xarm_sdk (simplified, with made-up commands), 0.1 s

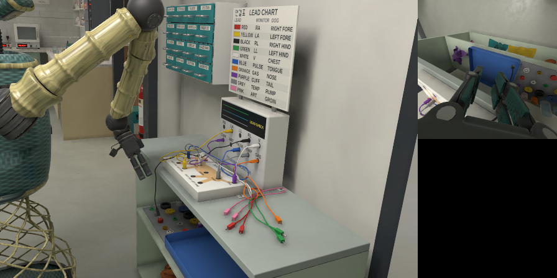R 510 -173 761, 32 -46 -83, 25 89 -39, 29. Base. Camera 56 -1498 1328, 47 84 -29, 88 -47 4
arm.set_servo_cartesian([510.5, -173.4, 761.3, -154.8, 23.5, 174.8])
arm.set_gripper_position(221)
base.move(0.0, 0.0, 0.0)

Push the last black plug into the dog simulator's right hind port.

arm.set_servo_cartesian([502.0, -155.5, 712.1, -161.2, 29.5, 173.0])
arm.set_gripper_position(365)
base.move(0.1, 0.0, 0.0)
